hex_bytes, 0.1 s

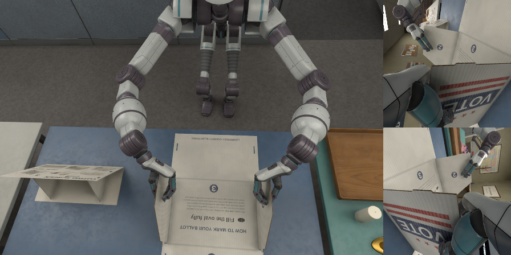R -190 1055 270, -7 66 -75, 100 2 -8, 13, tips 21 31 153, 29 64 154, 6 64 154. L 224 1060 245, -4 66 -75, 100 0 -6, 0, tips 21 -41 151, 30 -60 152, 6 -61 151. Base. Camera 1999, -6 87 48, 100 7 0

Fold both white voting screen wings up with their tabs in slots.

8008177F8800800800FFF8078227F98007F07F78008008008007EC7FD800800800FFF8007E87F78028177F78068107FD800800800
